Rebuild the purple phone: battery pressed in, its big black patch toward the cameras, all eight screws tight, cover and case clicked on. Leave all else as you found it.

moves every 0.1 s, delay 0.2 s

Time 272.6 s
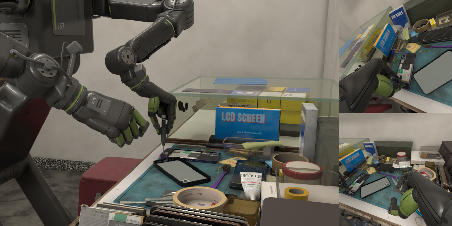C512 R476554442519577561595500470016t517525607i517569608m506544574r490540566l479539559e385477395 L496566502504600494407502462002t517466624i516444626m506455562r490456556l480462554e508486552

L499500501
hold
hold
hold
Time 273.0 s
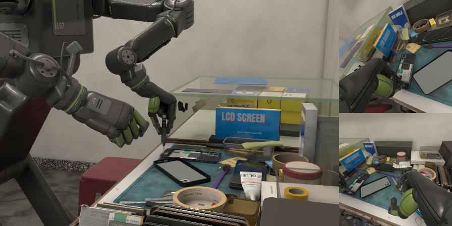C512 R476554442519577561595500470016t517525607i517569608m506544574r490540566l479539559e385477395 L496566502504600495407502462002t517466624i516444626m506455562r490456556l480462554e508486552

hold
hold
hold
hold
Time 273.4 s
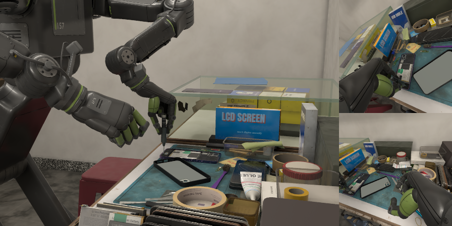C512 R476554442519577561595500470016t517525607i517569608m506544574r490540566l479539559e385477395 L496566502504600495407502462002t517466624i516444626m506455562r490456556l480462554e508486552

hold
L500500501500505500500
L500500501500511500500
L500500501500515500500
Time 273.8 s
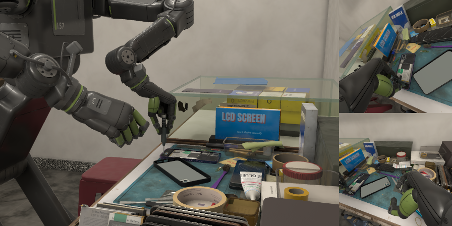C512 R476554442519577561595500470016t517525607i517569608m506544574r490540566l479539559e385477395 L496566502504600495406502465002t517466624i516444626m506455562r490456556l480462554e508485552

L500500501500517500500
L500500501500518500500e504499513
L500500501500519500500e505504518
L500500501499519500500
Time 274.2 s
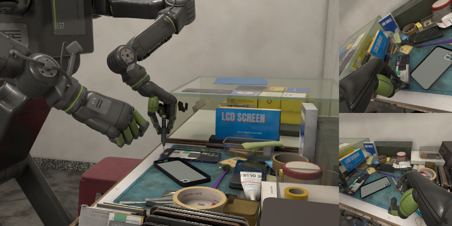C512 R476554442519577561595500470016t517525607i517569608m506544574r490540566l479539559e385477395 L496566502503600494401502485002t517466624i516444626m506455562r490456556l480462554e509482554

L500500501499518500500e503501517
L500500501500516500500e503505518
L500500501500513500500
L500500501500507500500
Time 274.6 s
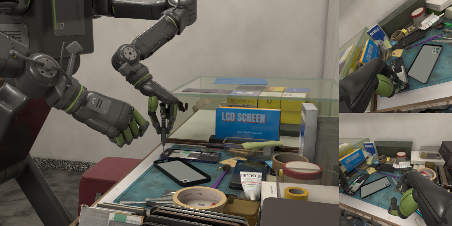C512 R476554443519577561595501470016t517525607i517569608m506544574r490540566l479539559e385477395 L496566502501600493401502515002t517466624i516444626m506455562r490456556l480462554e511483564

hold
hold
hold
hold
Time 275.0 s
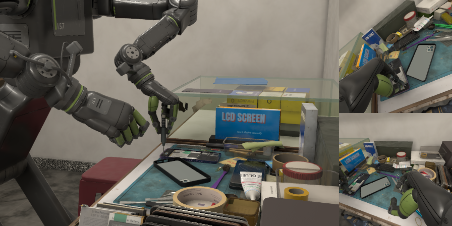C512 R476554442519577561595500470016t517525607i517569608m506544574r490540566l479539559e385478395 L496566502500600494402501522002t517466624i516444626m506455562r490456556l480462554e511483565

hold
hold
hold
hold
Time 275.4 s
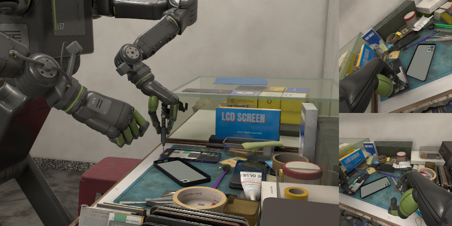C512 R476554442519577561595500470016t517525607i517569608m506544574r490540566l479539559e385478395 L496566502500600494402501522002t517466624i516444626m506455562r490456556l480462554e511483565

hold
hold
L500498501
L500496501
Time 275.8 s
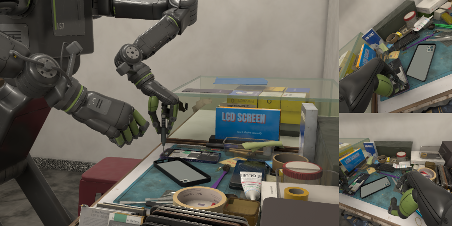C512 R476554442519577561595500470016t517525607i517569608m506544574r490540566l479539559e385478395 L496566502500600494402501522002t517466624i516444626m506455562r490456556l480462554e511483565

L500493501
L500492501
L499494501499494500500
L499497501499487500500
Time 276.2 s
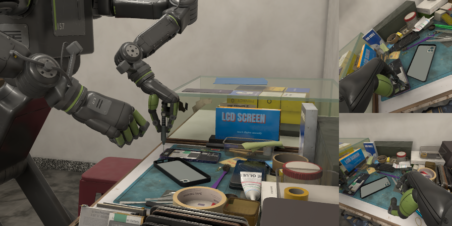C512 R476554442519577561595500470016t517525607i517569608m506544574r490540566l479539559e385478395 L496564502500600494402501522002t517466624i516444626m506455562r490456556l480462554e512482565

L499499501500479500500
L499498501500472500500
L498498501500464500500
L497498502500458500500
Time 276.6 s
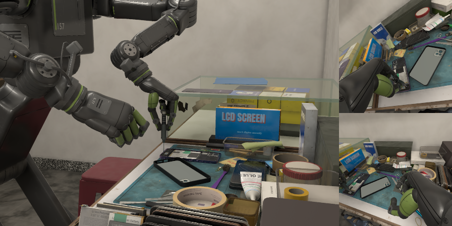C512 R476554443519577561595500470016t517525607i517569608m506544574r490540566l479539559e385478395 L496564502501600493400501498002t517466624i516444626m506455562r490456556l480462554e511484562

L497499502501455500500e490510472
L498500501501455500500e490495468
L499499500500454499500
L498500500500456499500e490524490
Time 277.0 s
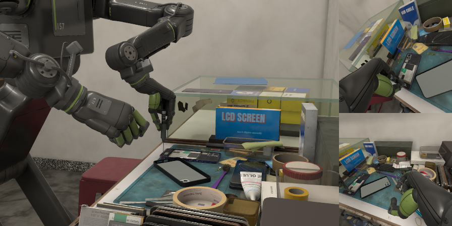C512 R476554443519577561595500470016t517525607i517569608m506544574r490540566l479539559e385478395 L495563502505600496420501440002t517466624i516444626m506455562r490456556l480462554e507492553

L498501501500461500500
L499501502500468500500
L499500501499476500500e497504496
L499500501499484500500
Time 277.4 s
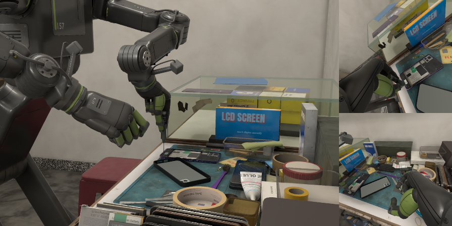C512 R476554442519577561595500470016t517525607i517569608m506544574r490540566l479539559e385477395 L495564502507600501475502403002t517466624i516444626m506455562r490456556l480462554e503499546

L500500501500491500500
L499500501500497500500
hold
hold
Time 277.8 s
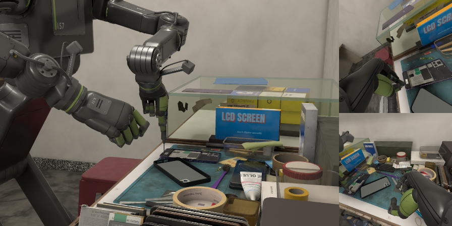C512 R476554442519577561595500470016t517525607i517569608m506544574r490540566l479539559e385477395 L495564502507600501491502400002t517466624i516444626m506455562r490456556l480462554e502499546

L500500501
L500502500
L499503500
L499502501
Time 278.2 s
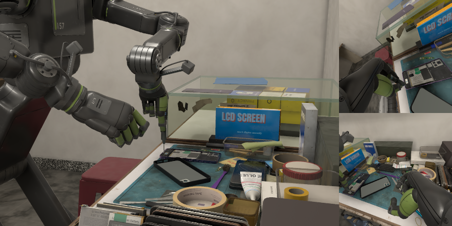C512 R476554442519577561595500470016t517525607i517569608m506544574r490540566l479539559e385477395 L495565502507600501490502400002t517466624i516444626m506455562r490456556l480462554e502499546

L499501501
L500501501
L499501501
L499501501
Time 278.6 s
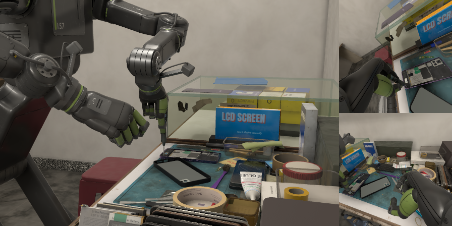C512 R476554442519577561595500470016t517525607i517569608m506544574r490540566l479539559e385477395 L495566502507600501490502401002t517466624i516444626m506455562r490456556l480462554e502500546

hold
hold
L500498502
L500496502
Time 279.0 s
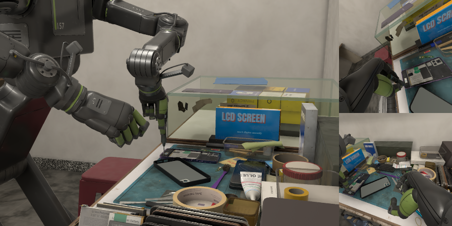C512 R476554442519577561595500470016t517525607i517569608m506544574r490540566l479539559e385477395 L495566502507600501490502401002t517466624i516444626m506455562r490456556l480462554e502500545

hold
L499498502
L499500502
L499501501
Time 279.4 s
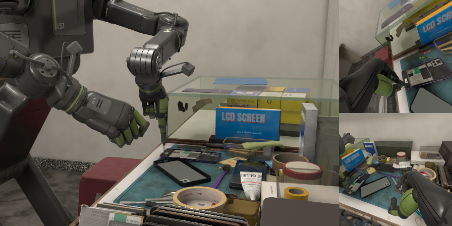C512 R476554442519577561595500470016t517525607i517569608m506544574r490540566l479539559e385477395 L495565502507600501490502401002t517466624i516444626m506455562r490456556l480462554e502500546

L499501501
L499501501
hold
L500502501
hold
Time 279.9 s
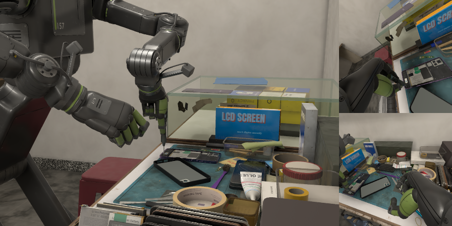C512 R476554442519577561595500470016t517525607i517569608m506544574r490540566l479539559e385477395 L495566502507600501490502401002t517466624i516444626m506455562r490456556l480462554e502500546

hold
L499501501500506500500
L499501502500512500500e500502501
L500501502500516500500
L500501502500518500500e501501502
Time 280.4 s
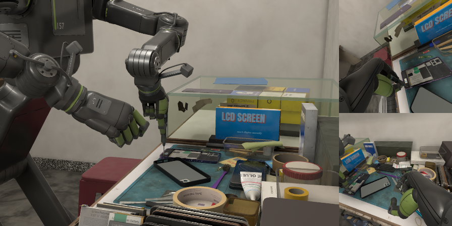C512 R476554442519577561595500470016t517525607i517569608m506544574r490540566l479539559e385477395 L495566502507600501482502402002t517466624i516444626m506455562r490456556l480462554e502500546

L500501502500519500500e501502504
L500501502500520500500
L500501502500520500500
L500501501500520500500e504486499
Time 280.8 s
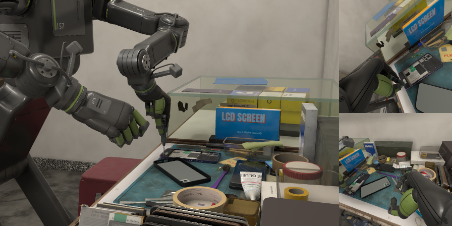C512 R476554442519577561595500470016t517525607i517569608m506544574r490540566l479539559e385478395 L495566502507600499459502409002t517466624i516444626m506455562r490456556l480462554e503500547

L500501501500520500500e505481499
L500501502500519500500
L500501502500517501500
L500501502500514501500
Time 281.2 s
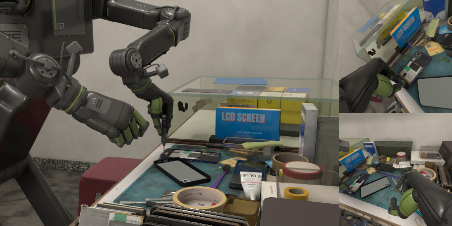C512 R476554442519577561595500470016t517525607i517569608m506544574r490540566l479539559e385477395 L495566502507600497435502424002t517466624i516444626m506455562r490456556l480462554e505494548

L500501501500509500500
hold
L499501501
hold
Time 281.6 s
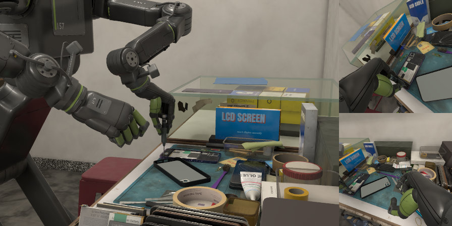C512 R476554443519577561595500470016t517525607i517569608m506544574r490540566l479539559e385477395 L495566502506600496423502437002t517466624i516444626m506455562r490456556l480462554e506491549

hold
hold
hold
hold
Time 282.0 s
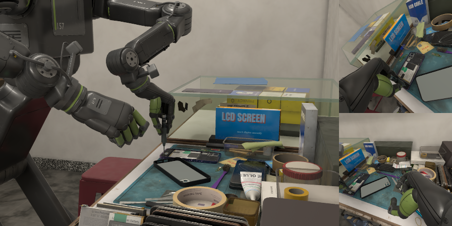C512 R476554442519577561595500470016t517525607i517569608m506544574r490540566l479539559e385477395 L495566502506600496423502437002t517466624i516444626m506455562r490456556l480462554e506491549

hold
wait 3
L499499501
L499497501
L499495501
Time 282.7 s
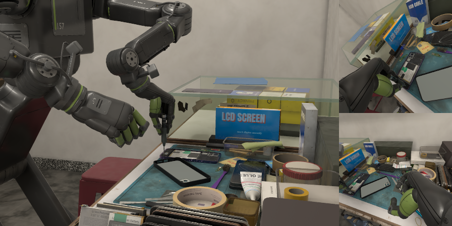C512 R476554442519577561595500470016t517525607i517569608m506544574r490540566l479539559e385477395 L495566502506600496423502437002t517466624i516444626m506455562r490456556l480462554e506491549

L500493501500499500500
L500494501500496500500
L499496501500492500500e498496493
L498497501500490500500e498497493
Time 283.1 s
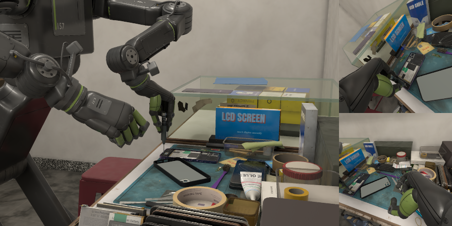C512 R476554442519577561595500470016t517525607i517569608m506544574r490540566l479539559e385477395 L495564502506600496423502436002t517466624i516444626m506455562r490456556l480462554e506490549

L499497501500489500500
L499499501500489500500
L499501501500490500500e497511499
L499502501500490500500
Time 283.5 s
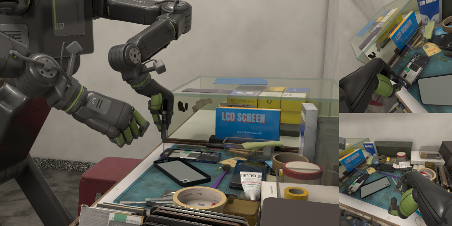C512 R476554442519577561595500470016t517525607i517569608m506544574r490540566l479539559e385478395 L495563502506600497434502425002t517466624i516444626m506455562r490456556l480462554e506489547

L500501501500490500500e497514501
L499500501500494500500
hold
hold
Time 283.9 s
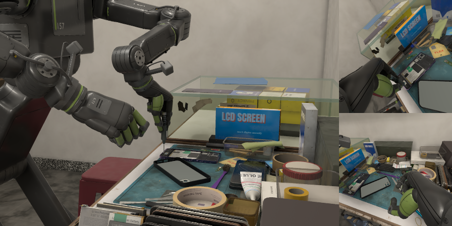C512 R476554442519577561595500470016t517525607i517569608m506544574r490540566l479539559e385478395 L495564502506600498446502416002t517466624i516444626m506455562r490456556l480462554e504495548

L500499502500492499500
L500499503500484499500
L500498505499475500500
L501498507499466500500e499505501
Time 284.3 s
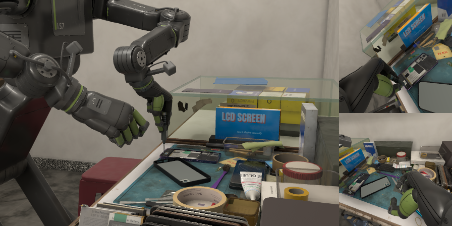C512 R476554442519577561595500470016t517525607i517569608m506544574r490540566l479539559e385477395 L495564503507600499456502410002t517466624i516444626m506455562r490456556l480462554e504497547

L502498509500456500500e502491499
L502498509500450500500e505478498
L502498510500447500500e508477506
L503498511500446500500e508493518
